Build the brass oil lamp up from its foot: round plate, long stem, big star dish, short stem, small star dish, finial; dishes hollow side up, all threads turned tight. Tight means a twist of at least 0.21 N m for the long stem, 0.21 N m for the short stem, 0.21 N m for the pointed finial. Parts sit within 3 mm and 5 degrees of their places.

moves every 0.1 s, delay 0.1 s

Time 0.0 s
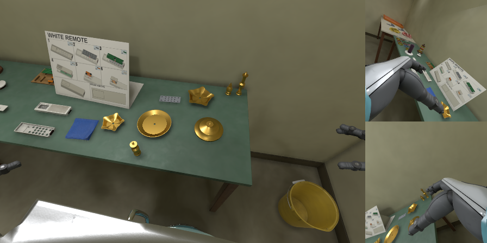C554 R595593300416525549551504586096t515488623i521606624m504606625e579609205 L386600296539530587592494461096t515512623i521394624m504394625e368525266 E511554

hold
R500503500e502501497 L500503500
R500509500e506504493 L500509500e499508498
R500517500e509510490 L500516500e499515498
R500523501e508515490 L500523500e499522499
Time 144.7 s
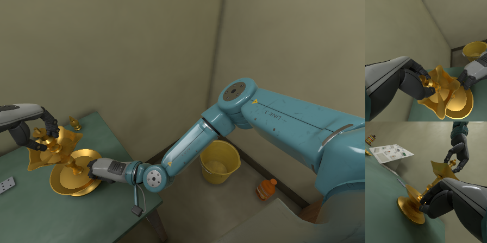C549 R432629308435574517428433519000t515537623i522550624m505550624e534571325 L415589313500600500479500402021t515474624i520437625m504438626e379516229 E472549

L500500499500536500500t501474491i500518493m501511495e491545502
L500500499500541500500t500481494i500513495m501509496e497545510
L500500499500545500500t501477493i500516495m501510496
Ri497483491m500490495 L500500499500550500500t501474491i499517493m500511495
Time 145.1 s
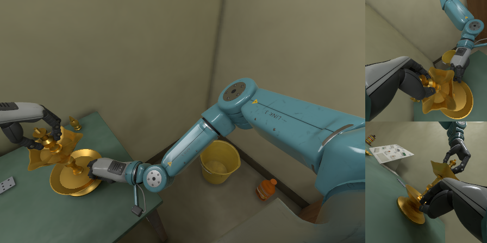C549 R432629308435574517428433519000t515537623i522550624m505550624e534571325 L415590313500600500432500426022t515474624i521437625m504438626e375533230 E472549

L500500499500554500500t501472490i499518493m500512494
Rm501489494 L499500499500556500500
Ri499485493m503487492 L499500499500557501500i498518493m501512495e534501548
Ri499486493m504486491 L499500499501557501500
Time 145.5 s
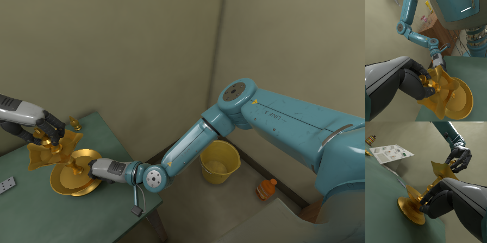C549 R432629308435574517428433519000t513537623i521549624m502551624e534571325 L415590313501600500400501494021t515474624i522437625m503438625e383541246 E472549

L499500500500555501500e543494543
Ri501487494m502488493 L499500500500551501500
L499500500500549501500t500476493i500516495m501509496e538488527
Ri497484492 L499500499500549501500t498490498i500507498m501503499e533479520
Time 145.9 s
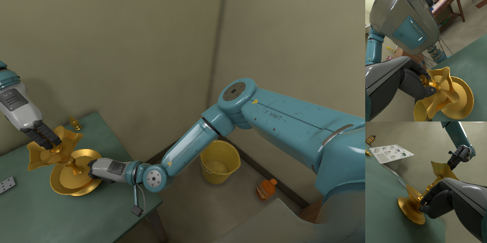C549 R432629308435574517428433519000t514536623i522549624m503550624e534571325 L415590313501600500426501567021t518474624i521437625m503440625e400539263 E472549

R501502500500500499500t501527488i493481489m503487492 L498500500500550502500t496500500i500500499m500498500e529476515
Rt501528487i494482490 L498500500500538501500t495501500i499499500m500497500
Ri498485492m503488493 L499500501500518500500t494502500i500498500m500498500
Ri499486493m501492495 L500501501500491500500t496502499i500498500m500498500
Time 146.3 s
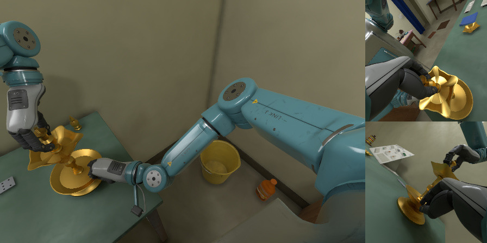C549 R432629308435574517428433518000t513536623i520549624m504549623e534571326 L414589312500600500482500598024t520476625i521436625m503437625e411532270 E472549

L501501500500466500500t498504499i500495500m500495500e489503494
Ri500487493m501490494 L500501500500451500500t498506500i500493500m500490500
Ri499486493m499494497 L499499501500447500500t499504500m501492500
L500499501500446500500t499500500e462494472
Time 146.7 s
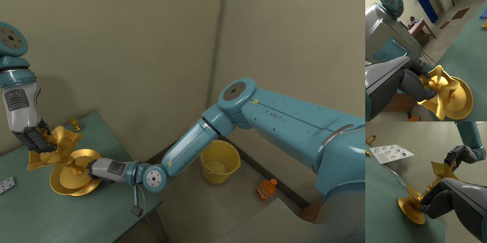C549 R432629308435574517428433519000t513537623i519549624m506550623e534571325 L415589312500600500447500585034t516480624i521431625m503432625e407532267 E472549

Rt505527488i501488495m501490495 L501500501500446500500
Ri498484492m501491495 L500500500500447500500t500498500
Ri497483491 L500500500501450499500
Ri498483492m499493497 L500499501501462499500
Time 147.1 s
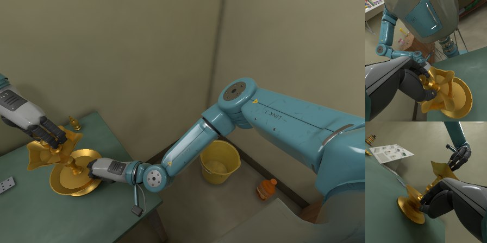C549 R432629308435574517428433519000t514537623i521550625m506550624e534571325 L415590313499600499403499522038t515480624i521428625m504427625e390530253 E472549

Ri499485492m498495497 L501499501501480499500
L500500501500493499500
Ri498484492m499492496 L499501500500498500500
hold
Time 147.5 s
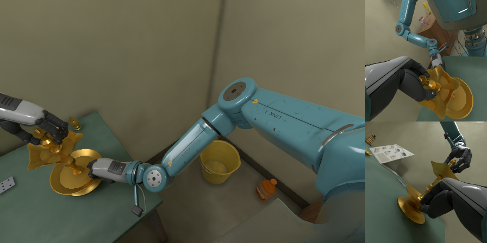C549 R432629308435574517428433519000t514537623i521550624m505551624e534571326 L415589313500600500401500486037t515480624i521428625m504427625e383529245 E472549

Rt503526488m500490495 L500500500
Rm501488494
Rm502488493
R500501501 L499500500m500501500
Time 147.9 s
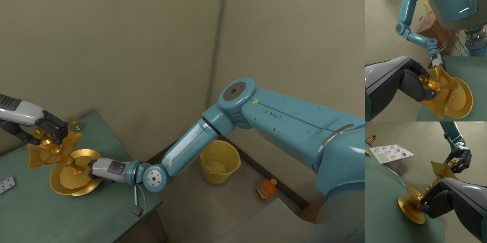C549 R432629308435574517428433519000t514537623i521550624m503551624e534571326 L415589313500600500401500486037t515480624i521428625m504427625e383529244 E472549

Ri498483491m500491494 L498500499t500496500i500504500m500505500
hold
Li500504500m500505500
Ri499485493m501489494 Lt500497500i500504500m500505500
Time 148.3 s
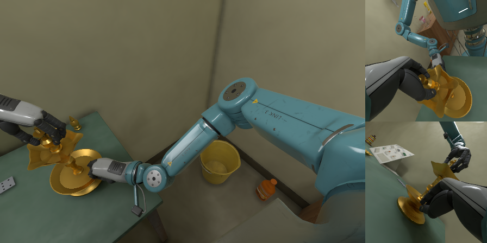C549 R432629308435574517428433519000t514537623i520550624m504551624e534571326 L414589312500600500401500486031t516477624i521431625m504431625e383529244 E472549

Lt500497500i500504500m500505500
Rm503487492 Lt500497500i500499500m500500499
Lt499497500m500499499
Lt500496499i500504499m500504499
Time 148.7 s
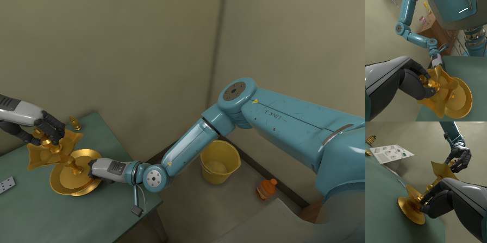C549 R432629308435574517428433518000t514537623i521549624m502551624e534571326 L414589312500600500401500486026t516474624i521433625m504434626e383529244 E472549

Ri498484492m502489494 Lt501485496i500512497m500509498
Lt502475491i499519494m500512496
Lt503473491i499519494m501512496
Lt502477492i499516495m501511496
Ri498483491m501490495 Lt503475491i499517495
Lt502477492i499515495
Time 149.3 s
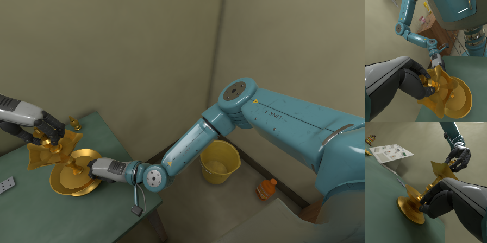C549 R432629308435574517428433519000t514537623i522549625m504550624e534571326 L414589312500600500401500486022t515472624i521435625m504435625e383529244 E472549

Ri498484491m500492495 Lt502482494i499512496m500509497
Ri500486492m498495497 L500500500500506500500t502479493i499514495m500510496
L499500500500515500500t502476492i499516495m501511496
Ri500485493m500492496 L499500500500522500500t502478493i499515495m501510496
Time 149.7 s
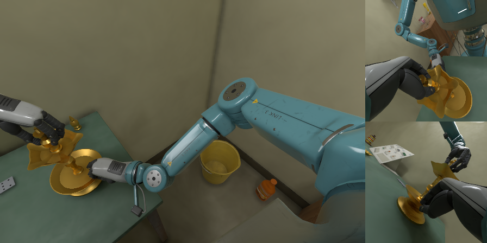C549 R432629308435574517428433519000t514537623i520550624m505550623e534571326 L414589312500600500401500489022t516472624i521435625m503435626e383529245 E472549

Ri502488495m501490495 L499500499500524500500t500481494i500514496m501509497
L499500498500518500500t498478492i500516494m501509496
Ri501487494m499493497 Lt496476491i500518494m501509496
Ri497483491m497495498 Lt496474490i499519493m501510496
